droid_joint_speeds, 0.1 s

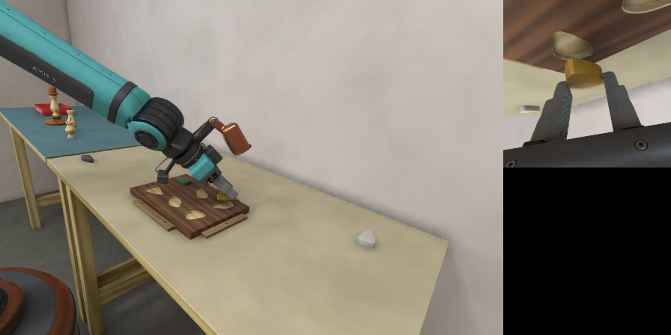R joints 46 -5 125 37 19 -46, 543 -438 55, 62 -36 -70, 51 86 1, 33. Camera 105 -822 327, 76 56 -34, 62 -78 9

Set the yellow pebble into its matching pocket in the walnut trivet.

[0.01, 0.01, 0.04, 0.09, -0.03, -0.10, 0.73]
